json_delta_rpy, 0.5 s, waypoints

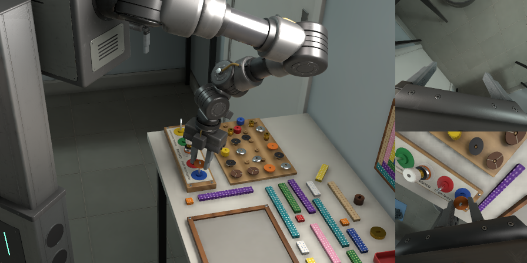R 283 -292 73, 0 12 -99, -1 -99 -12, 32. L 633 173 170, 0 0 -100, 0 100 0, 110. Camera -801 -832 1010, 73 37 -57, 48 -88 3

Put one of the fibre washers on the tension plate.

{"right": {"position": {"x": 0.0, "y": 0.7, "z": -13.3}, "rotation": {"roll": -4.1, "pitch": 0.1, "yaw": 0.0}, "grip": 0.00}, "left": {"position": {"x": 0.1, "y": -0.3, "z": -0.1}, "rotation": {"roll": 0.0, "pitch": 0.0, "yaw": 0.1}}}
